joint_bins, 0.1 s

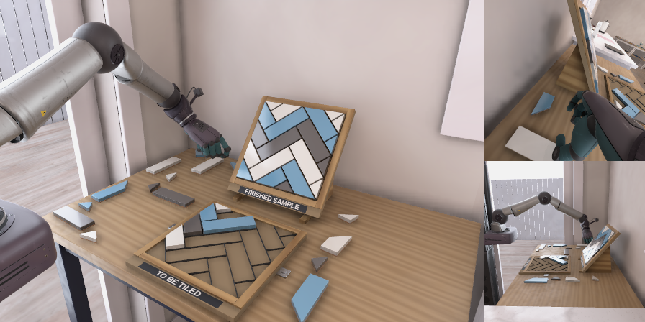R joints 0 69 14 51 122 -69 -45, 743 -63 55, 28 -4 -96, -17 -99 0, 30, tips 16 16 107, 16 78 107, 6 44 74, -10 40 66, -21 39 59. Torso joints 734. Base. Camera -192 -581 501, 84 38 -40, 41 -91 0

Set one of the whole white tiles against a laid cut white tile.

123 137 129 112 129 122 124 81 128 128 128 128 128 128 128 128 128 128 128 128 128 128 128 128 128 128 128
